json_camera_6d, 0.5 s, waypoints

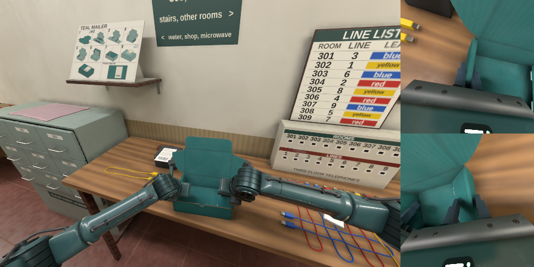R 110 237 556, -8 53 84, 97 23 -5, 36. L -83 238 616, 10 39 92, 99 9 -14, 9. Base. Head 0 27. Camera 1336, 0 -89 -45
{"right": {"position": [0.110, 0.237, 0.556], "rotation": [0.223, -0.813, 0.538, 0.971, 0.232, -0.052], "gripper": 0.036}, "left": {"position": [-0.083, 0.238, 0.616], "rotation": [0.134, -0.918, 0.373, 0.986, 0.085, -0.143], "gripper": 0.009}, "base": [0.000, 0.000, 0.000], "head": [-0.002, 0.472]}

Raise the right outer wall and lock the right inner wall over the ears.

{"right": {"position": [0.126, 0.252, 0.559], "rotation": [0.113, -0.888, 0.446, 0.987, 0.048, -0.153], "gripper": 0.012}, "left": {"position": [-0.082, 0.245, 0.619], "rotation": [0.138, -0.920, 0.367, 0.985, 0.090, -0.145], "gripper": 0.000}, "base": [0.000, 0.000, 0.000], "head": [-0.002, 0.472]}
